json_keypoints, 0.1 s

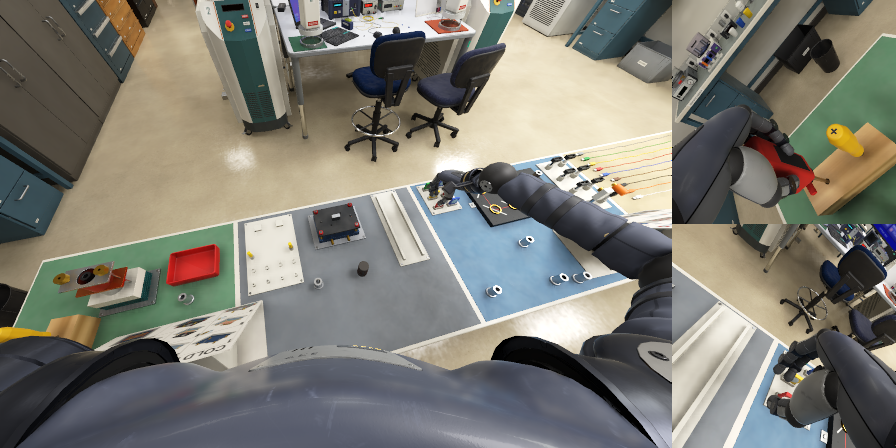R 576 -337 152, 0 0 -100, 97 24 0, 25, tips 15 27 125, 24 67 126, 6 66 125, -10 40 66, -22 39 60. L 108 726 229, -5 3 -100, 0 -100 -3, 28, tips 12 -24 124, 21 -60 124, 4 -74 128, -13 -72 121, -30 -66 109. Base. Head 0 59. Camera 118 0 735, 52 0 -85, -1 -100 0
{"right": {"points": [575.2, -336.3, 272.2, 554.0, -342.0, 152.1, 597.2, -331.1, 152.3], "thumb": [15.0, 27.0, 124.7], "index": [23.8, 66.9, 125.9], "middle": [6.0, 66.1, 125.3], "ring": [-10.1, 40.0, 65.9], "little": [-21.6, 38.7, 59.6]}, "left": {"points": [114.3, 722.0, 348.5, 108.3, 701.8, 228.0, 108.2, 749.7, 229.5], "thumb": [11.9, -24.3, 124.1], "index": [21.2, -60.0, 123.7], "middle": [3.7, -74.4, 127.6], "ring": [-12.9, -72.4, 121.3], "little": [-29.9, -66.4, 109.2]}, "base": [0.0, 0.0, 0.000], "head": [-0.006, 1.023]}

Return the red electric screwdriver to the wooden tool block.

{"right": {"points": [575.4, -337.0, 271.9, 553.9, -342.7, 151.9, 597.6, -331.7, 152.0], "thumb": [15.3, 26.5, 124.7], "middle": [6.0, 65.9, 125.2], "ring": [-10.1, 40.0, 65.4], "little": [-21.4, 38.7, 59.7]}, "left": {"points": [115.1, 721.4, 326.8, 109.1, 708.9, 206.5, 109.0, 741.8, 207.6], "thumb": [14.0, -56.3, 113.1], "index": [20.1, -50.9, 120.2], "middle": [4.6, -57.1, 121.7], "ring": [-12.0, -68.2, 120.8], "little": [-27.3, -65.2, 109.0]}}
